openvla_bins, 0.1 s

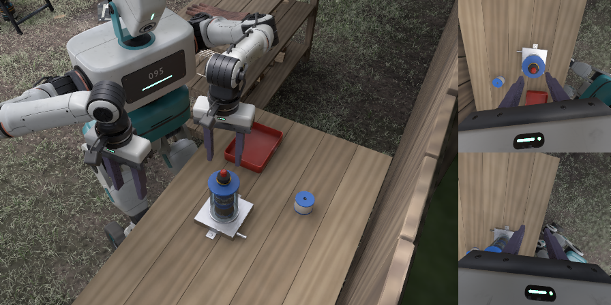R -223 81 970, -1 67 75, -91 -32 27, 52. L -12 11 1043, -1 67 74, -97 -19 16, 58. Base. Camera 1819, 0 -67 -74

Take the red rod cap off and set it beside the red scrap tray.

129 130 126 127 150 152 103 129 129 127 128 137 138 76 128 128 128
